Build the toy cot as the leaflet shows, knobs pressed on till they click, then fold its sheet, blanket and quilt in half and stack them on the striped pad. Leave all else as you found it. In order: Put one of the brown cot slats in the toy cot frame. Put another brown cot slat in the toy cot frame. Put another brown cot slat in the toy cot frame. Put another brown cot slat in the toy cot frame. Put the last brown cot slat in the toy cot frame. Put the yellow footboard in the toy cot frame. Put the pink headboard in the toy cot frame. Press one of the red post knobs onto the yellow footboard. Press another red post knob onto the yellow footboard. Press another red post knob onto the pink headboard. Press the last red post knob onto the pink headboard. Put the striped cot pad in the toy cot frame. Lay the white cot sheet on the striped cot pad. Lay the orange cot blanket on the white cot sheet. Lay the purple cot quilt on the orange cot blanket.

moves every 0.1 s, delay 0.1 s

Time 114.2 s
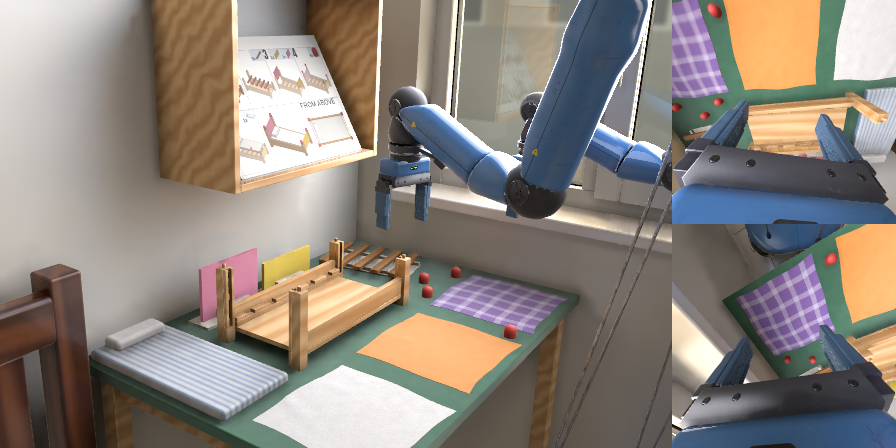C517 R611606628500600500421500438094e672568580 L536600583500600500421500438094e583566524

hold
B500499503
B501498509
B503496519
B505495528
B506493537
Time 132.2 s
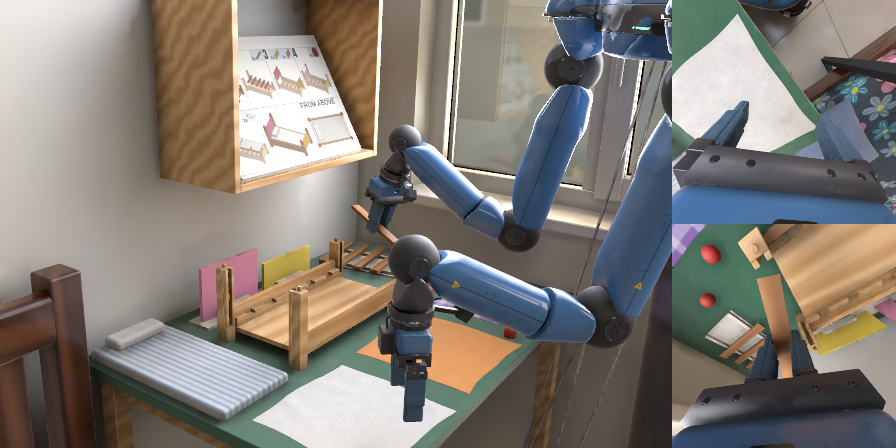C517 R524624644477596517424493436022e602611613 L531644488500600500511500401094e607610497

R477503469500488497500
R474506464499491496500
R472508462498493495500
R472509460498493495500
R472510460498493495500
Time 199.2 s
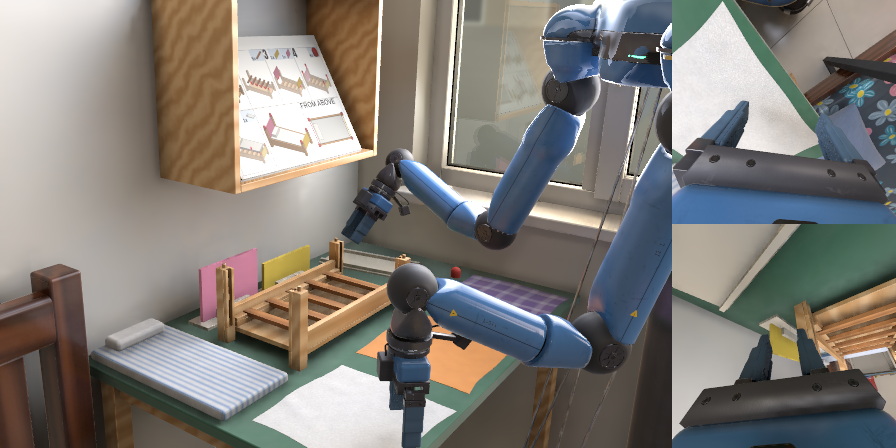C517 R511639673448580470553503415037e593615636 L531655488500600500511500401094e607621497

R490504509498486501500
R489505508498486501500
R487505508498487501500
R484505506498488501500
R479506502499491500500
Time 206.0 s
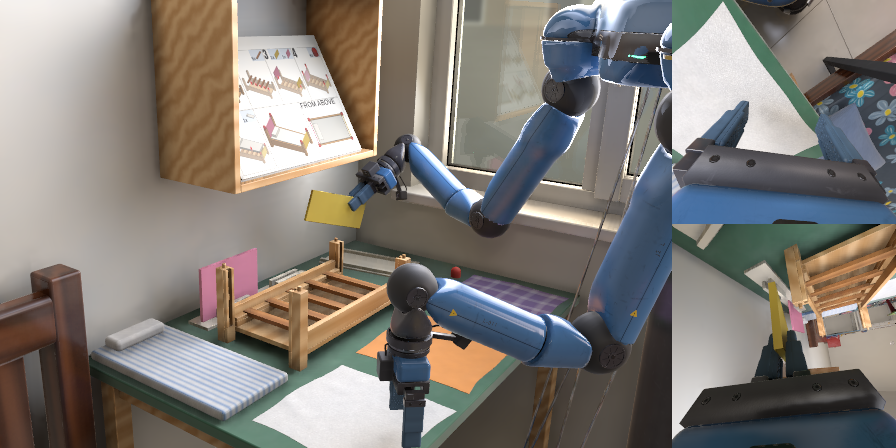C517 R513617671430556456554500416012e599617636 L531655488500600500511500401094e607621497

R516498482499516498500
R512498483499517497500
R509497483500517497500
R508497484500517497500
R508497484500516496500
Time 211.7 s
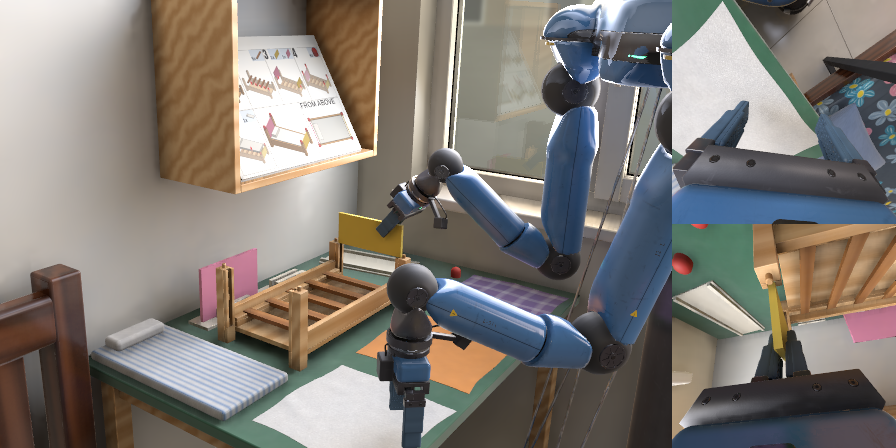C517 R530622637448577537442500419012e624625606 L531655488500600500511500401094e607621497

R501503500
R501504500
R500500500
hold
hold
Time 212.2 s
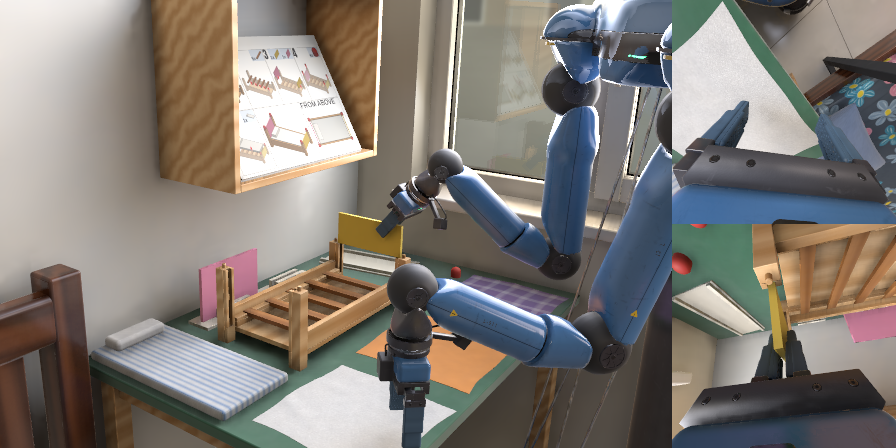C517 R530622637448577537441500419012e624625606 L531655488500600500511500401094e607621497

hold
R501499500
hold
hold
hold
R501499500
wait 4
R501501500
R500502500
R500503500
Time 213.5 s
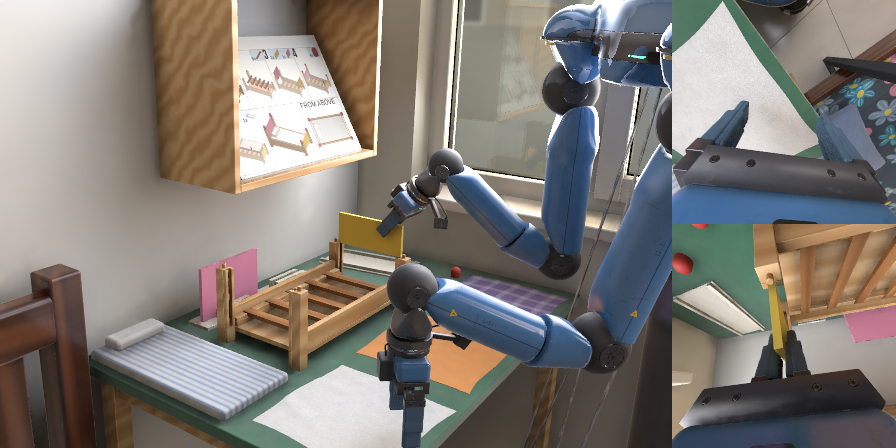C517 R530622637448577537441500419012e625625606 L531655488500600500511500401094e607621497

R501505500
R500500500
hold
hold
R501499500
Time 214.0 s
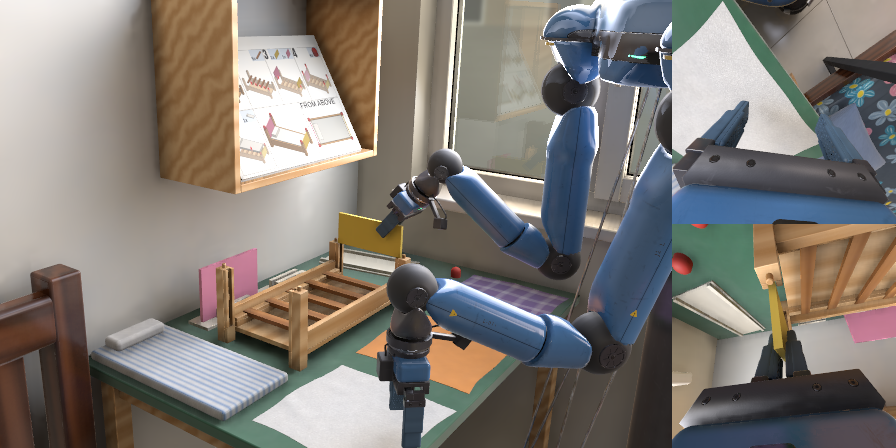C517 R530622637448577537442500419012e624625606 L531655488500600500511500401094e607621497

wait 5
R500499500
hold
hold
hold
R500500500
R500501500
R500503500
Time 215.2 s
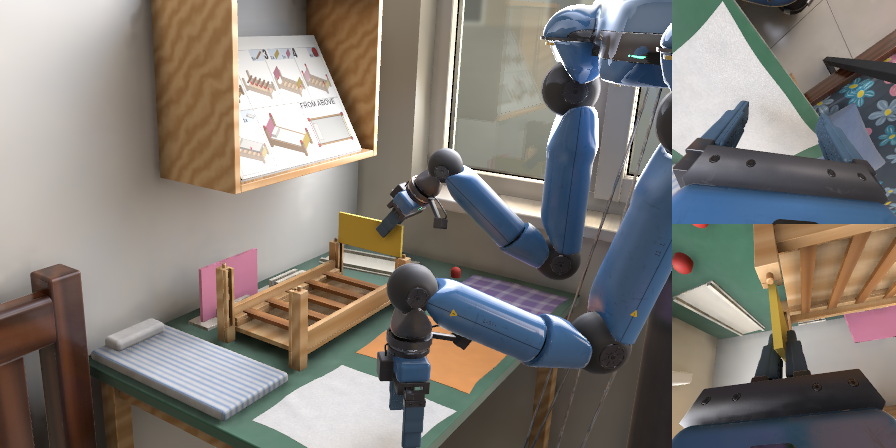C517 R530622637448577537442500419012e624625606 L531655488500600500511500401094e607621497

R500503500
R500503500
R500503500
R500502500
R501502500
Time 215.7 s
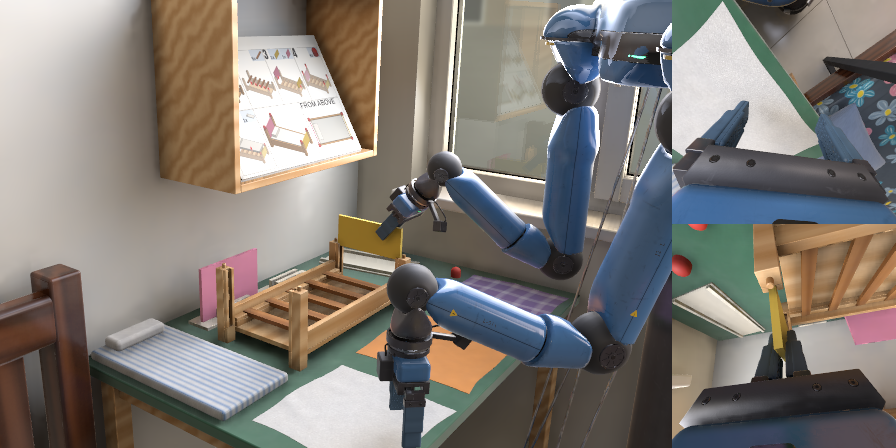C517 R530624637448577537442500419012e626625606 L531655488500600500511500401094e607621497

R501504500
R500505500
R500505500
R500505500
R500505500
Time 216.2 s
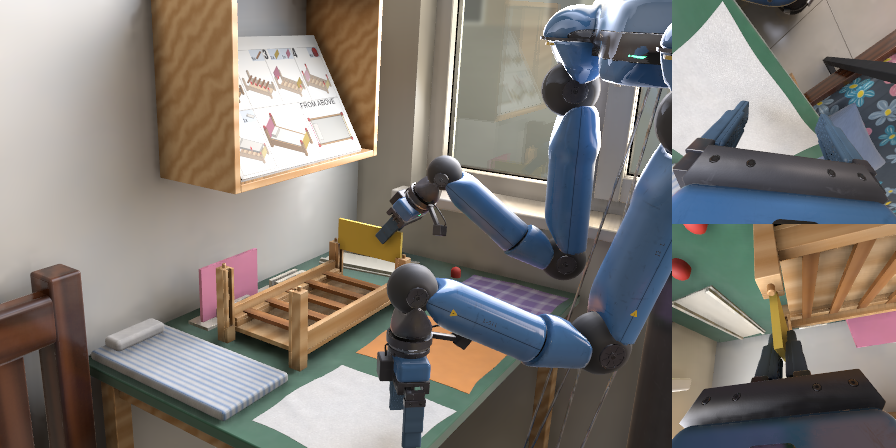C517 R530627637448577537442500419012e628625606 L531655488500600500511500401094e607621497

R500505500
R500505500
R501505500
R501505500
R500505500
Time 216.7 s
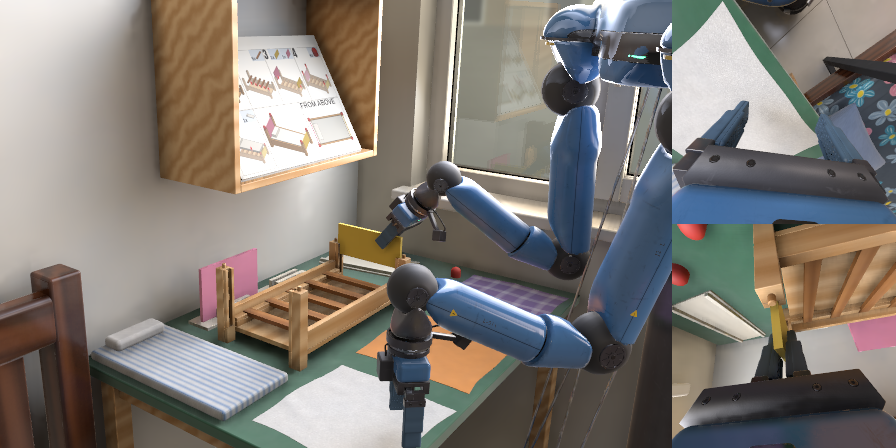C517 R530630637448577537442500419012e630624606 L531655488500600500511500401094e607621497

R500505500
R500505500
R500505500
R500505500
R501505500
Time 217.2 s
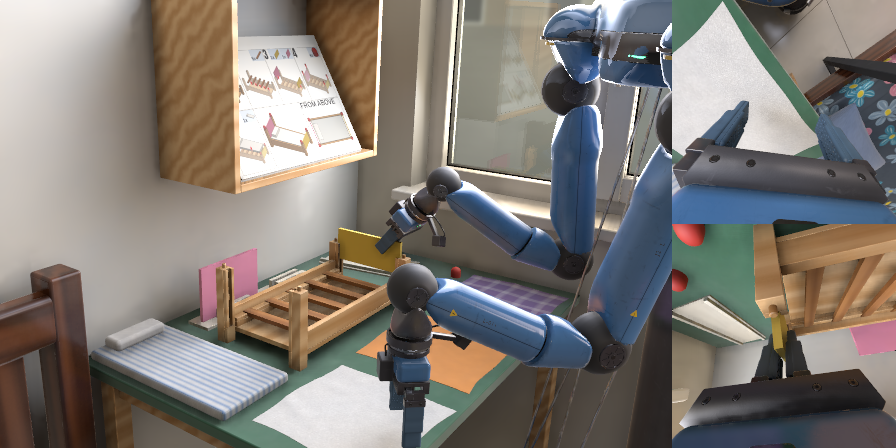C517 R530633638448577537442500419012e631624605 L531655488500600500511500401094e607621497

R501505500
R500505500
R500505500
R500505500
R500505500
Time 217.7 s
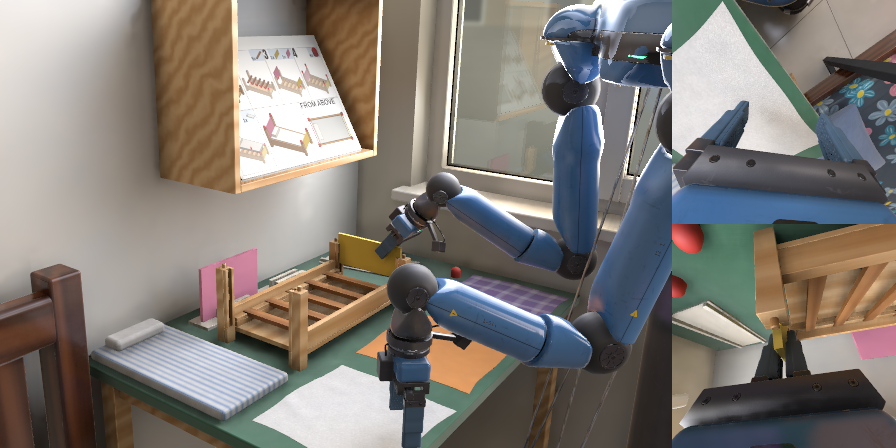C517 R530636638448577537442500419012e633624605 L531655488500600500511500401094e607621497

R500505500
R500505500
R500505500
R501504500
R501504500
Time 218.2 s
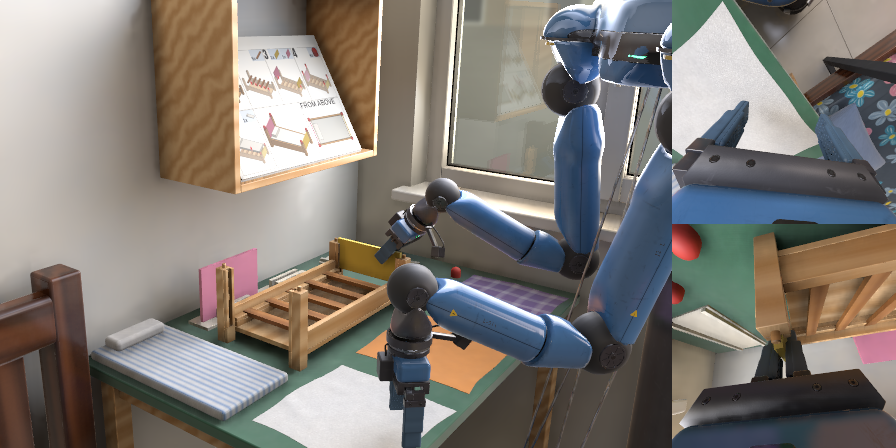C517 R530639638448577537442500419012e634624605 L531655488500600500511500401094e607621497

R500505500
R500504500
R500503500
R500502500
R500501500
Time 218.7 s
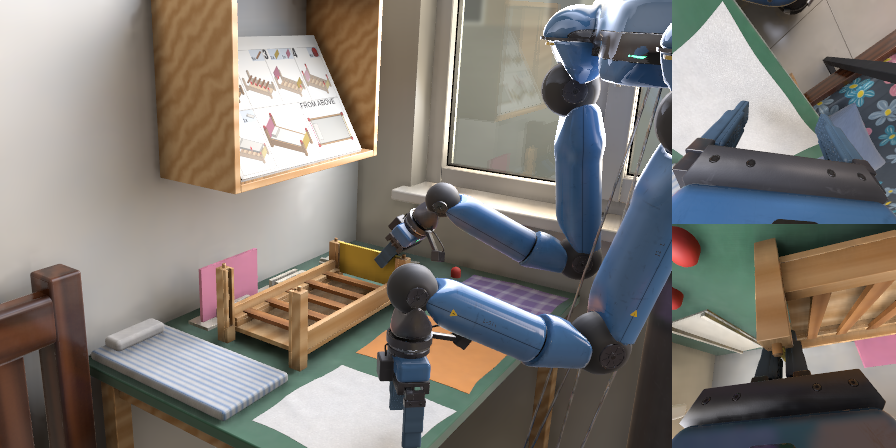C517 R530642638448577537442500419012e635624605 L531655488500600500511500401094e607621497

hold
hold
hold
R500500500500500500525
hold
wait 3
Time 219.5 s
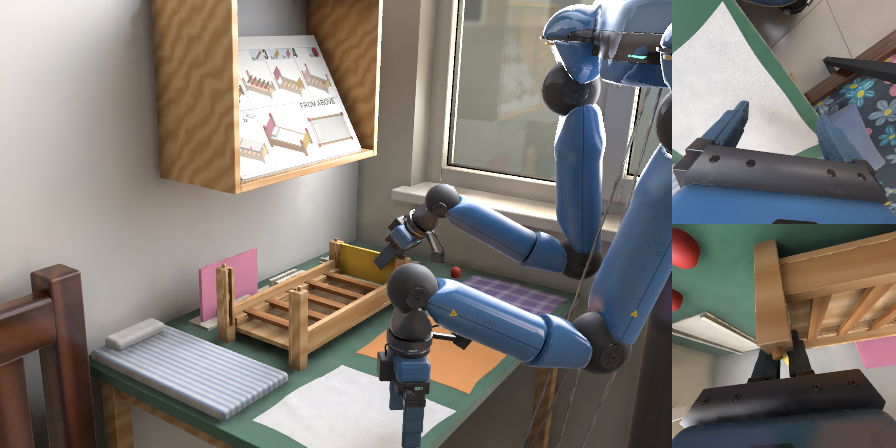C517 R530642638448577537442500419031e635624605 L531655488500600500511500401094e607621497

hold
hold
hold
R502494499 L501497497500499501460
R503488498 L501493493499498503460
R503481497 L502490490498498505460
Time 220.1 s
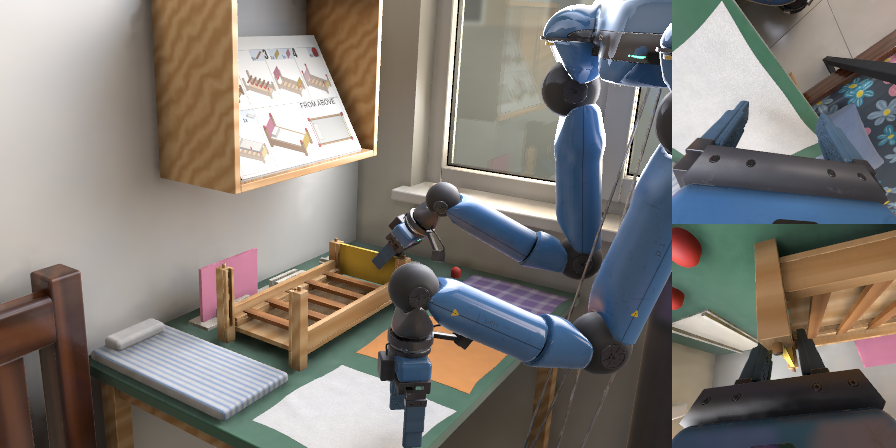C517 R531638637448577537442500419037e635624605 L531653486497600499512499401093e608621497

R504476496 L503488486498497506500
R504476492500498500500 L504485483498496507460
R502478486500495499500 L505482481498495508465
R498485479500491498500 L505481479497495508500
R495493473500488498500 L504481479497495508500
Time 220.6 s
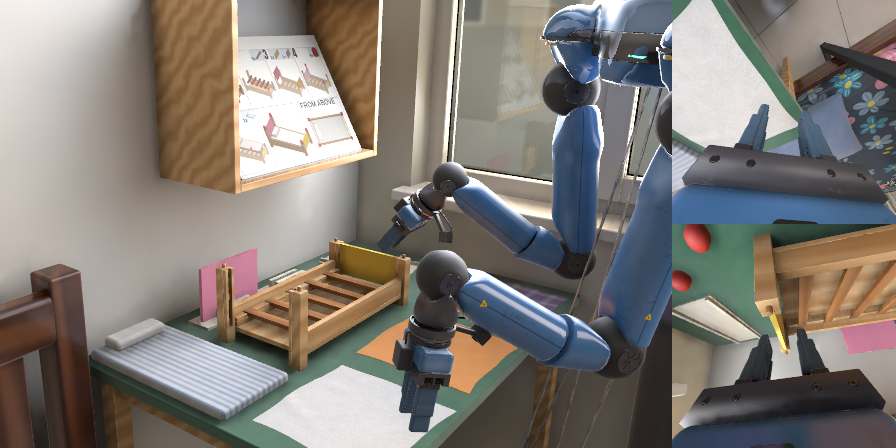C517 R532628631446577533448500414037e631624606 L534645477484599494520497402036e613623496

R494497470500488499500 L503481480497495508500
R494498469499487499500 L504482480497495508500
R494497470499487498500 L505482479497495509500
R495497470500487498500 L505481479497495509500
R495497469499487498500 L504480480497495508500
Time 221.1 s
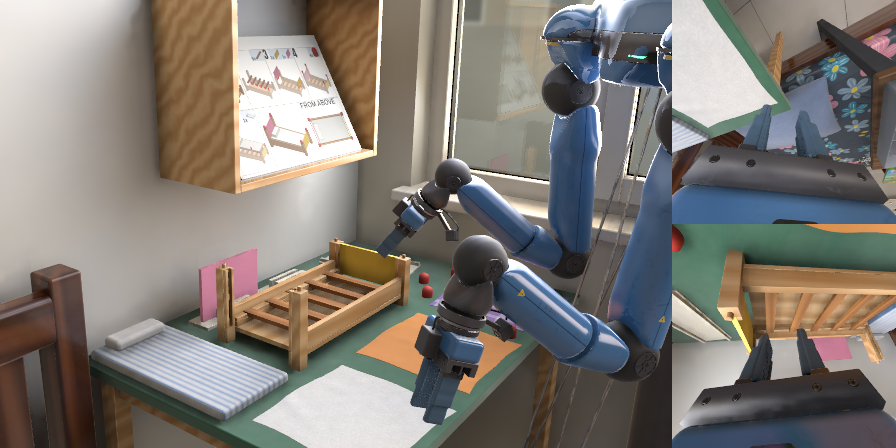C517 R529626614442579519470502404037e629624608 L536634466469594486530496405036e618624495

R495497469499487498500 L504481480498495508500
R495497470499487498500 L505481479498495509500
R495497470499486498500 L505481479497495509500
R495497470500486499500 L505480479497495508500
R495497470500487499500 L504480479497494508500
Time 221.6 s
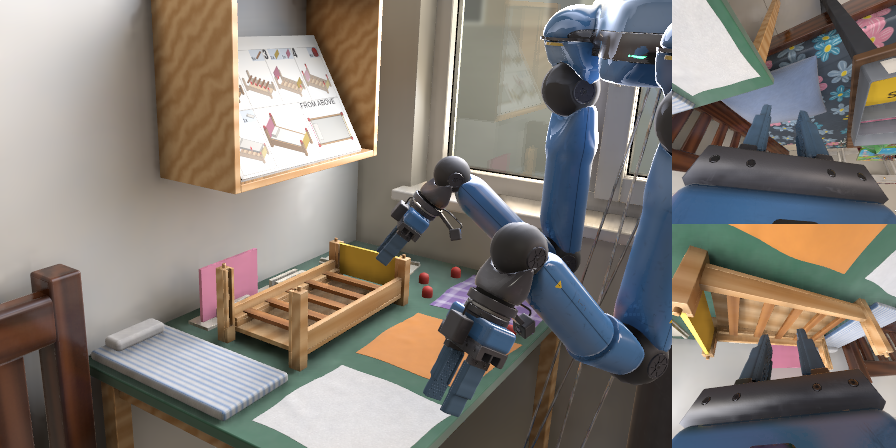C517 R527625596442581504496502400037e624625608 L540624454456587478540497408036e620624494

R495497469499487498500 L504480479497494508500
R495497470499487498500 L505481480497495508500
R496497472499488498500 L504482481497496508500
R497497475499490498500 L504484483498496507500
R498498480500491499500 L503486486498496506500
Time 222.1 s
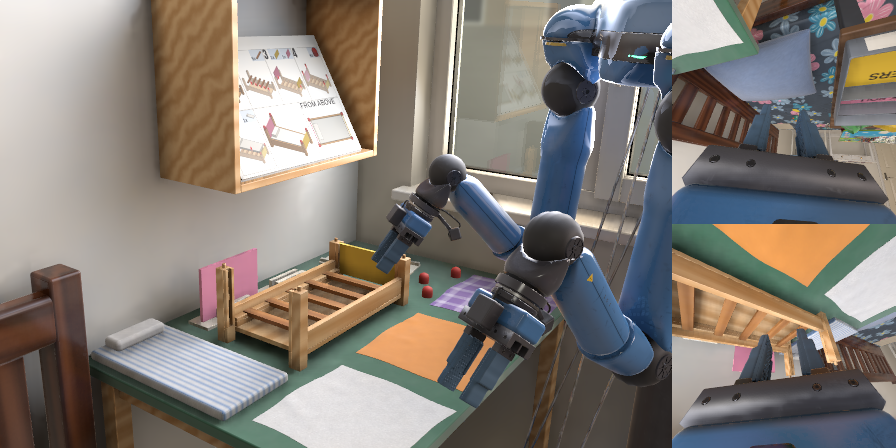C517 R525623580446583490519501402037e616625605 L542613443446578469548499413036e621624492

R498498484500493499500 L503489489498497505500
R498499488499495499500 L502492492499498504500
R499499492499496500500 L502495494499499502500
R499499496 L501497497499499501500
hold
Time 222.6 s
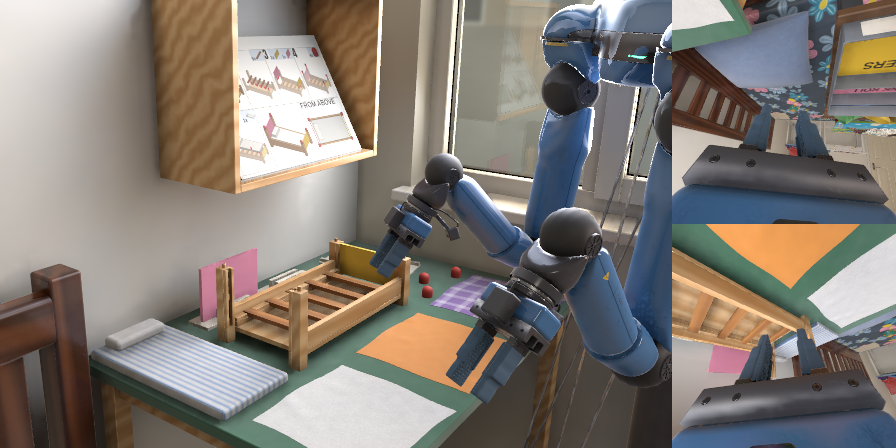C517 R524622574447584485528500404037e613624604 L543609439443574465552500414036e621624492

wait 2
B500500499
B500502494
B500505487
B500507481
B499509475
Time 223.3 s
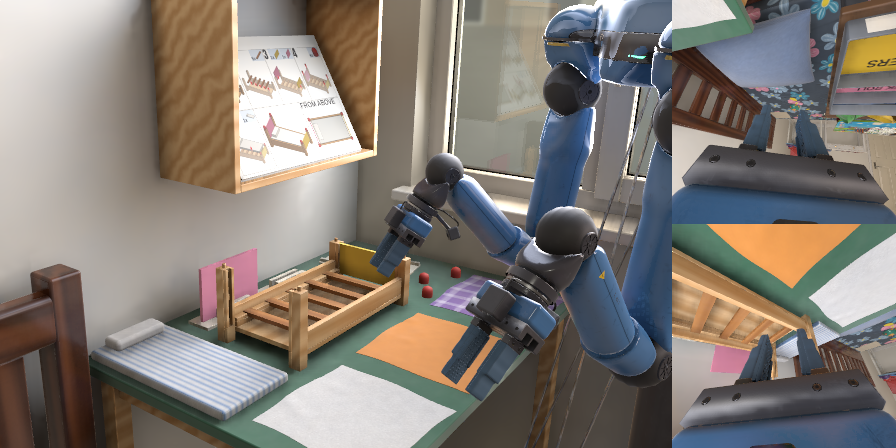C517 R525623577447584486525500403037e615624604 L540609441442574467549500413036e619624491

B499511469
B500513462
B500515457
B499517451
B500518446
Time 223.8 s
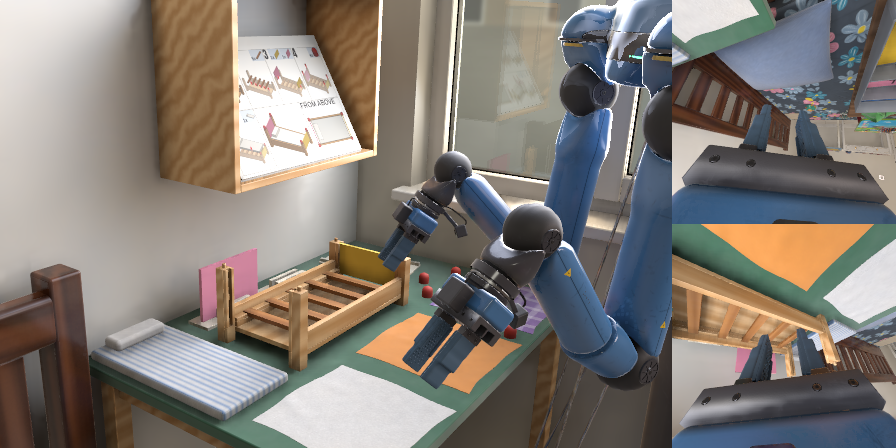C517 R530623586446584494511500401037e624624600 L526609450438574475537500407036e611624488

B500520441
B500522437
B500523433
B500524429
B500525426
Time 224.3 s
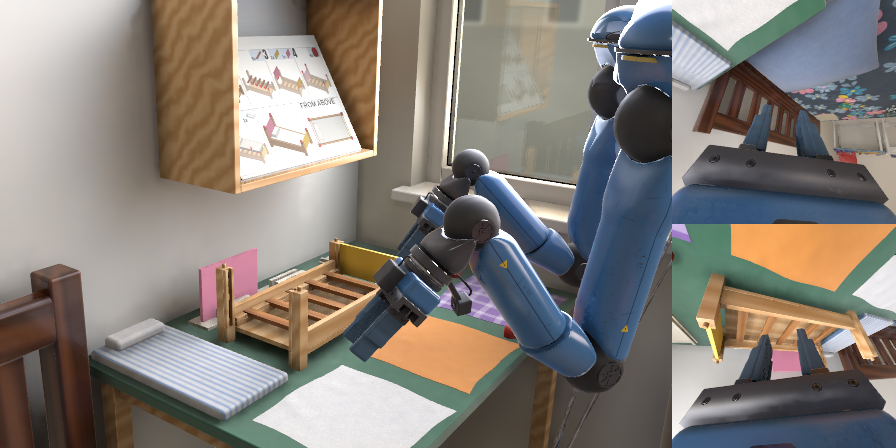C517 R543622603446584509484500401037e636624592 L502609473433574493510500401036e596624487

B500526424
B500527422
B500528419
B500529418
B500529417
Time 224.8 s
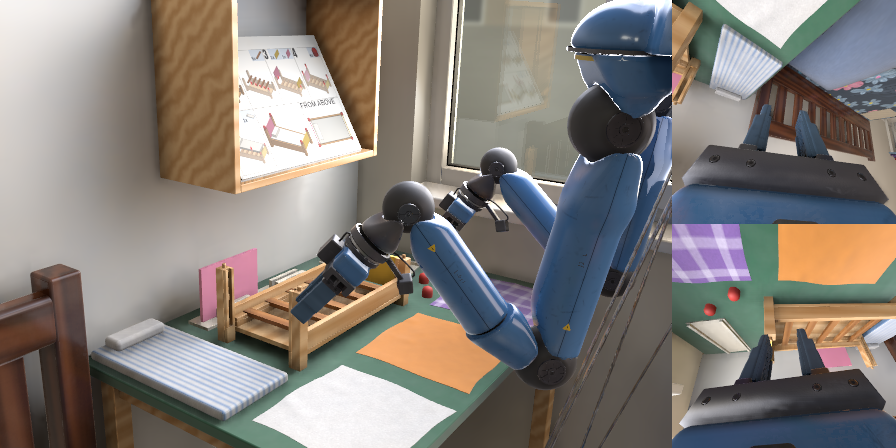C517 R561622616450584523458500409037e648624578 L486609502434574511483500402036e578624490

B500528417
B500528418
B500528419
B500528420
B500527422
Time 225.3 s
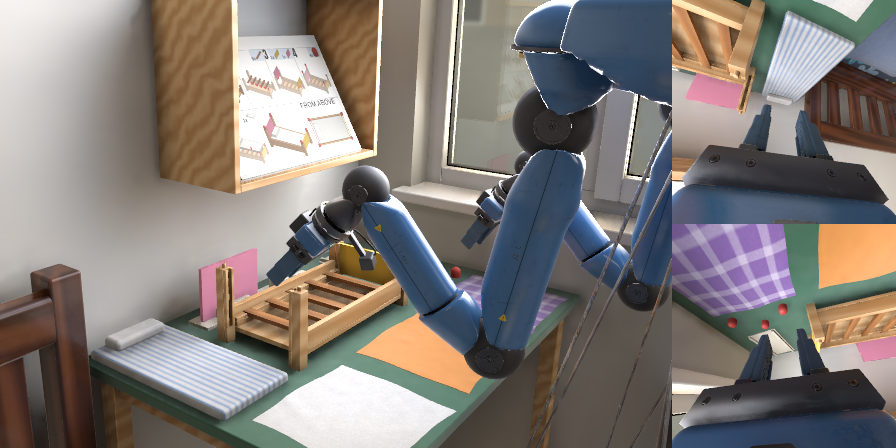C517 R587622624461584539429500430037e655624561 L477609543442574533450500413036e561624499

B500526424
B500525427
B500524431
B500522435
B500521439
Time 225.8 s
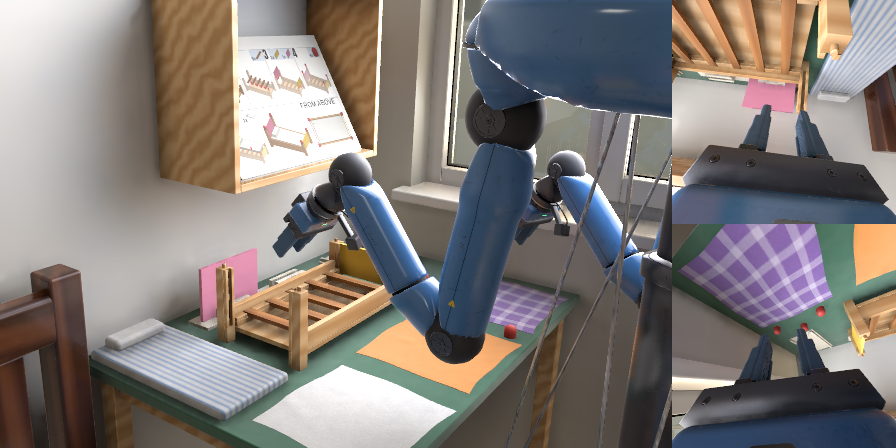C517 R606622625472584547414500450037e657624544 L480609573452574547430500429036e549624511

B500520443
B500518449
B500515454
B499514459
B499512465
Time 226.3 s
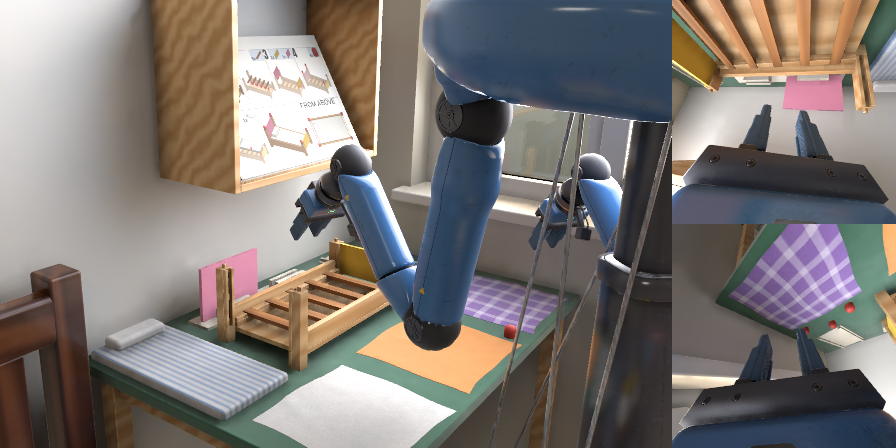C517 R622622621483584552405500468037e655624533 L488610597463574556417500445036e543624521

B500510471
B500508477
B499506484
B500503491
hold
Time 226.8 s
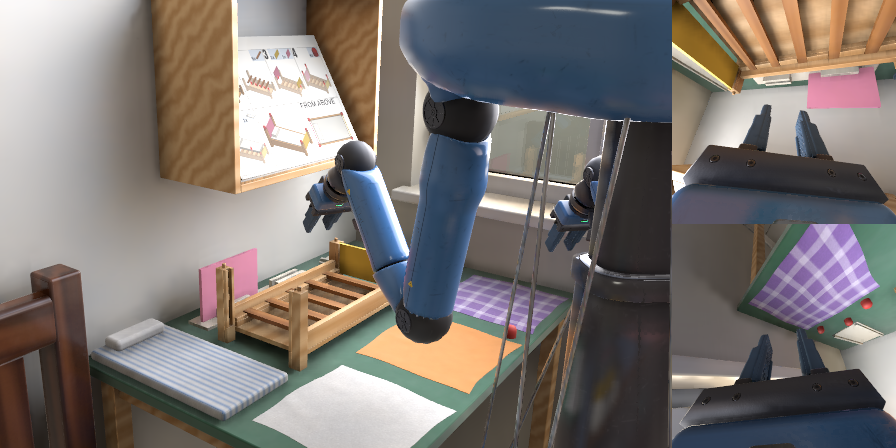C517 R629622619488584553403500477037e654624528 L493610607468574559412500453036e541624526

hold
hold
hold
hold
hold
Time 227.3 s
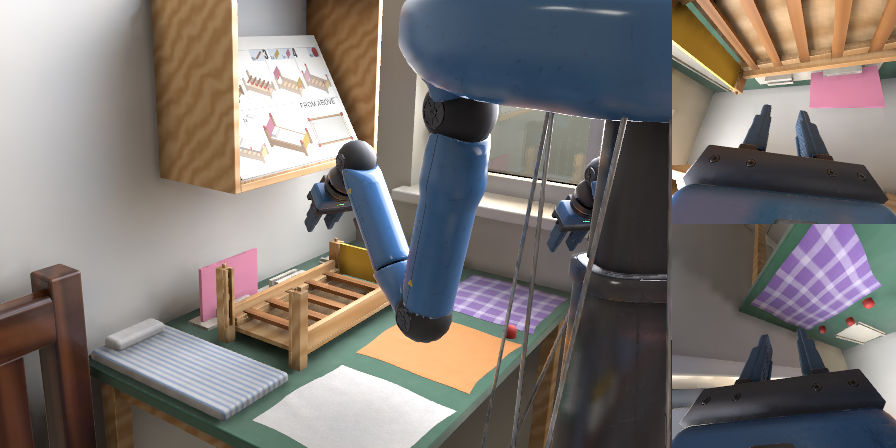C517 R629622619487584553403500477037e654624528 L493609607468574559412500453036e541624526

hold
hold
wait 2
L496500495
L492500489
L488501483
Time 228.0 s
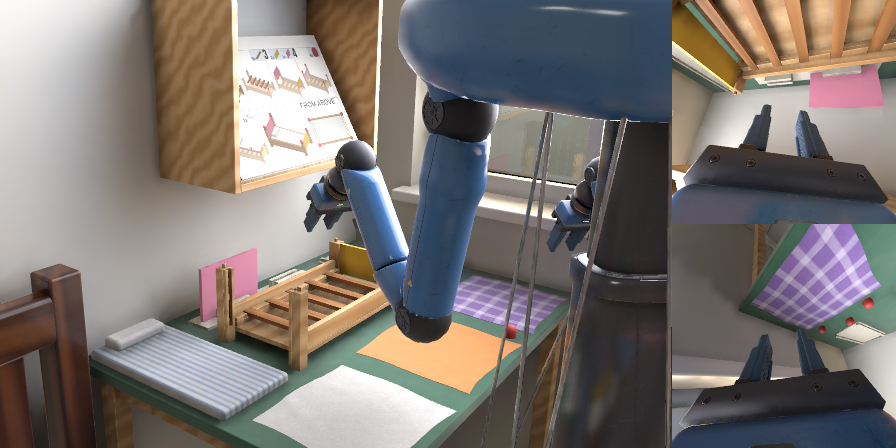C517 R629623619487584553403500477037e654624528 L492609605468574559412500453036e542624525

L484502478501499500500
L480502472
L477501468501500501500
L476502467501499501500
L476502468
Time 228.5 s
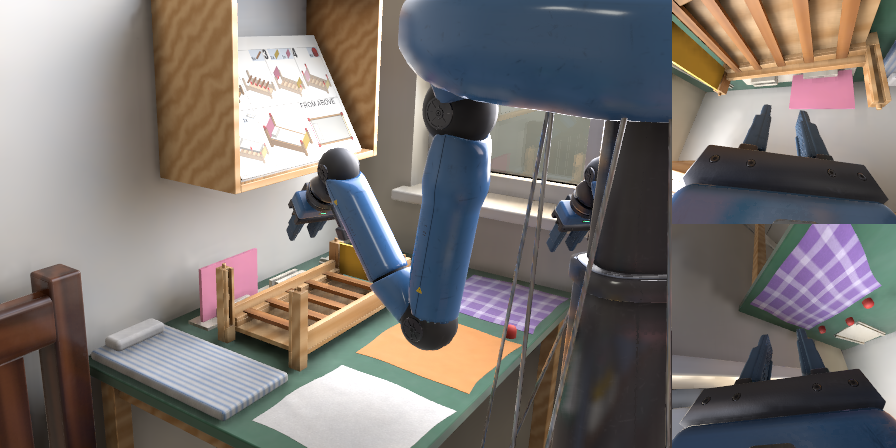C517 R629622619487584553403500477037e654624528 L482610590467573560412500452036e544625518

L475502468
L474503469500501501500
L473504473500502501500
L471505476500504500500
L468507480500507500500
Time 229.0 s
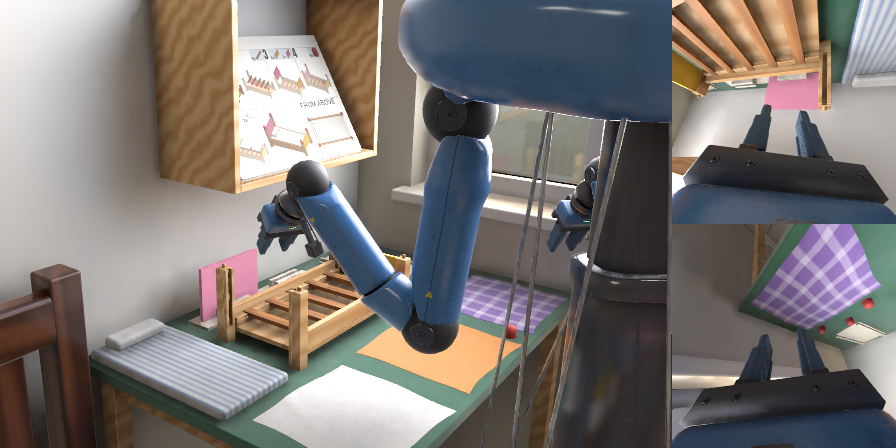C517 R629622619487584553403500477037e654624528 L468612573468572562411500454036e540624518

L466508484499509500500
L465508487498510500500
L464508489498511500500
L465508490499511500500
L468509492499512500500
